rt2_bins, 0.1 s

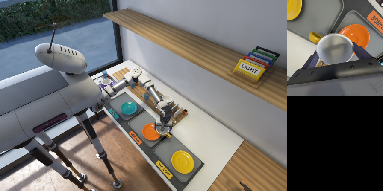R 553 -388 129, -1 0 -100, -72 70 1, 101. Base. Camera 47 -736 1123, 46 52 -72, 76 -66 1

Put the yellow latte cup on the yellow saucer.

0 128 128 128 128 128 128 44 126 113 128
